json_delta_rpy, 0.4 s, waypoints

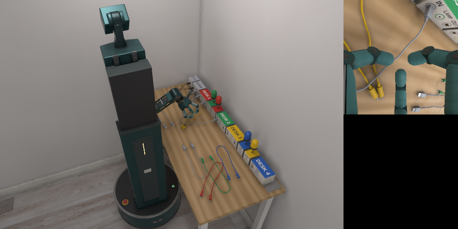R 37 -412 81, -34 -53 -78, -93 11 34, 24, tips 0 -21 136, 18 10 136, -17 10 137. Base. Camera -1189 141 1287, 71 -23 -67, -34 -94 -4

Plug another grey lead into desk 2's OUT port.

{"arm": {"position": {"x": 57.3, "y": 102.7, "z": -2.7}, "rotation": {"roll": 2.8, "pitch": -2.1, "yaw": -27.5}, "grip": 0.17, "thumb": {"thumb_x": 0.0, "thumb_y": -0.3, "thumb_z": -0.1}, "index": {"index_x": 0.1, "index_y": 0.1, "index_z": -0.1}, "middle": {"middle_x": -0.2, "middle_y": -0.2, "middle_z": -0.1}}, "base": {"forward": 0.2, "left": 0.0, "turn_left": 0.0}}
